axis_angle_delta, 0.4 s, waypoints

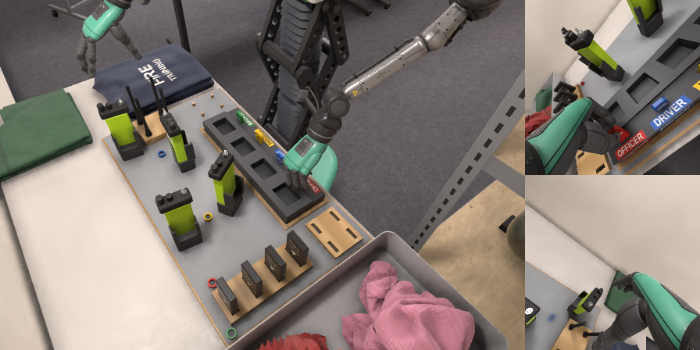R 573 21 285, 0 0 -100, 100 0 0, 96, tips 15 -12 123, 21 106 124, 4 106 125, -13 107 122, -28 104 102. L 310 432 76, -13 13 -98, -99 6 14, 2, tips 15 -39 124, 20 -56 126, 3 -56 125, -13 -50 121, -27 -52 110. Base. Camera 698 825 786, -35 -51 -79, -82 57 0

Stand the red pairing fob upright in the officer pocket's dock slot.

right position: -0.1 0.0 0.1; rotation: 0.03 -1.00 -0.04 0.1
left position: -1.2 0.1 -0.4; rotation: 0.01 -1.00 -0.01 13.2; gripper: 0.0; thumb: 0.2 -1.8 -0.7; index: 0.0 1.3 -0.5; middle: 0.1 0.7 -0.3; ring: 0.0 0.0 0.0; little: 0.0 0.0 0.0
base: 0.0 0.0 0.0
